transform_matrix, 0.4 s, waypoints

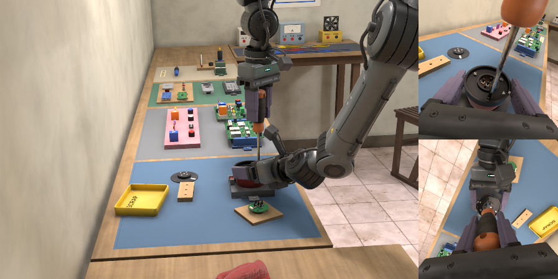R 329 47 200, 2 0 -100, 76 65 1, 33. L 342 30 59, 42 -85 -32, -89 -45 0, 81. Base. Camera 506 1176 544, -5 -94 -33, -100 7 -4
right matrix: -0.649 0.760 0.015 0.329 0.760 0.650 -0.003 0.047 -0.012 0.010 -1.000 0.200; gripper: 0.033
left matrix: 0.146 -0.894 0.424 0.342 -0.282 -0.448 -0.848 0.030 0.948 0.004 -0.318 0.059; gripper: 0.081
base: 0.000 0.000 0.000

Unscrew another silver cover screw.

right matrix: -0.071 0.997 0.010 0.328 0.997 0.071 -0.011 0.047 -0.011 0.010 -1.000 0.206; gripper: 0.020
left matrix: 0.146 -0.894 0.423 0.342 -0.280 -0.448 -0.849 0.030 0.949 0.005 -0.316 0.059; gripper: 0.072
